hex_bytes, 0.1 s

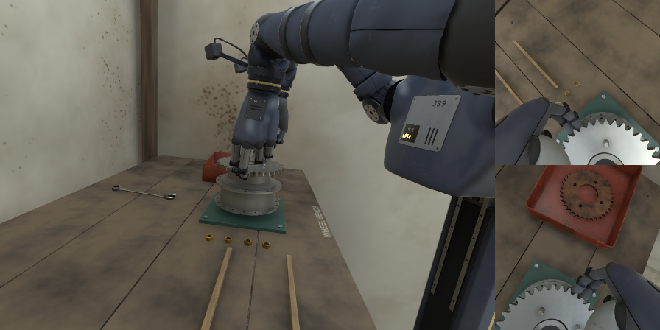R 34 105 609, -21 80 -57, 15 60 79, 60, tips 15 9 124, 24 84 125, 6 83 125, -10 40 66, -21 39 59. L 9 105 503, 9 77 63, 24 -63 74, 60, tips 15 -9 125, 24 -84 125, 7 -85 125, -10 -40 66, -21 -39 60. Base. Camera 246, 2 23 97, 100 -8 0

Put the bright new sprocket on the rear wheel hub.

80080080080080080087C8008008008008008008078117FF80080080080080080080080080080080080088F800800800800800800800800800800800800800800800800800800
